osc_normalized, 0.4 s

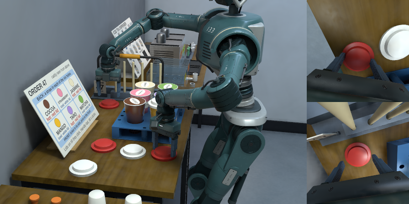R 553 -171 60, 0 -1 -100, -98 17 0, 83. L 295 299 23, 1 1 -100, 77 -64 0, 75. Base. Camera 325 1662 769, 1 -93 -38, -100 -1 1

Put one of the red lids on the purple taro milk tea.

[0.000, 0.000, 0.000, 0.000, 0.000, 0.000, -0.50, 0.000, -0.001, 0.039, 0.005, 0.000, 0.000, -0.31, 0.000, 0.000, 0.000]
